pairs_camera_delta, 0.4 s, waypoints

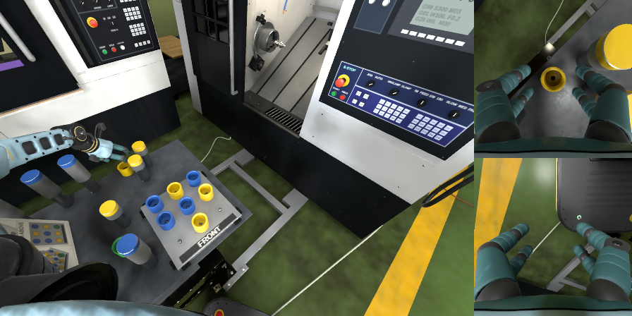R 235 744 676, 0 66 75, -96 -22 19, 63, tips 19 -40 131, 19 40 131, -19 40 131, -19 -40 131. L -492 -9 781, 3 26 96, 100 5 -4, 60, tips 19 38 131, 19 -38 131, -19 -39 131, -19 38 131. Base. Head 17 49. Camera 1507, 0 -66 -75

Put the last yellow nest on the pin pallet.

R: position x=+0 y=+0 z=+0 rotation rx=+0.1 ry=+0.1 rz=-0.1 grip=+1 thumb thumb_x=+0 thumb_y=+1 thumb_z=+0 index index_x=+0 index_y=+0 index_z=+0 middle middle_x=+0 middle_y=+0 middle_z=+0 ring ring_x=+0 ring_y=+0 ring_z=+0 | L: position x=+0 y=+49 z=+57 rotation rx=+0.1 ry=-0.1 rz=+0.0 grip=+1 thumb thumb_x=+0 thumb_y=+0 thumb_z=+0 index index_x=+0 index_y=+0 index_z=+0 middle middle_x=+0 middle_y=+0 middle_z=+0 ring ring_x=+0 ring_y=+0 ring_z=+0 | base forward=+0 left=+0 turn_left=+0.0
